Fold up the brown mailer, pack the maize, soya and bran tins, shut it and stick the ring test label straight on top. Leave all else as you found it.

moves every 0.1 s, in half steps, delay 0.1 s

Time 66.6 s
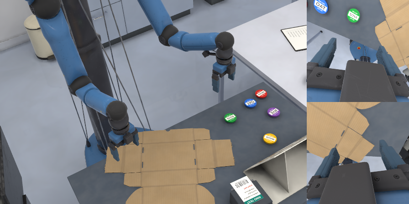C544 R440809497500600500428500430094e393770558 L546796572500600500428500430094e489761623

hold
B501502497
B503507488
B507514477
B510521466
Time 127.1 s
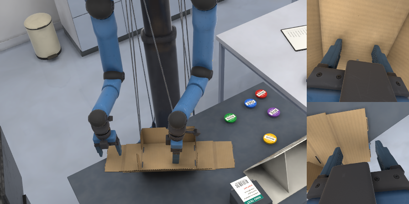C544 R416850525505600500400505503076e421798603 L487853522490599500503500600070e524797596

R506534499
R511516498
R518508498
R519502496502500504500 L500518500
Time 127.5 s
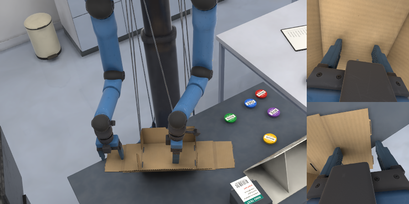C544 R417854525504600499400504503077e421798604 L487853522490600500503500600070e524797595

R515498495502500511500
R508492496501500520500
R507488497500500526500
R507482497502500523500
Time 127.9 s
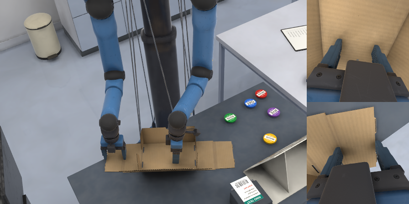C544 R419852524489599500401489503076e422798604 L487853522490599500503500600070e524797596

R508476498502500516500
R512470496501500503500
R517468497500500493500
R519466496501500484500
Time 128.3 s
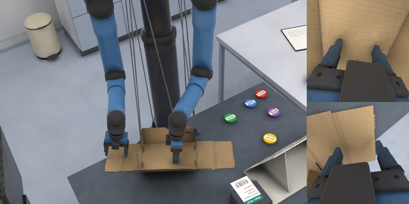C544 R423845525487599500401487503076e422798603 L487853522490599500503500600070e524797596

R522466495500500478500
R527468496499500476500
R531470496499500476500
R532478495501500484500
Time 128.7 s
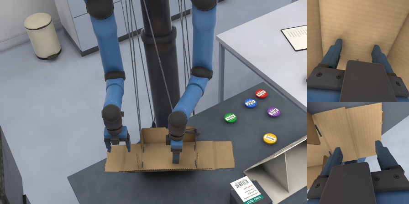C544 R428838524503600499400503503076e422798602 L487853522490599500503500600070e524797596

R525490495
R497506498
R467520500
R455532499
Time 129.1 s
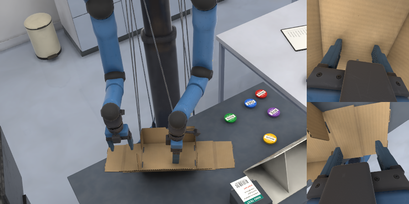C544 R428838524505600500400505503076e422798602 L487853522490599500503500600070e524797596

R455534499498500499483 L500514500
R456520497499500494500 L500500500
R457506496501500491461 L502478501500500500503
R464498496500500488500 L506438499497500501500
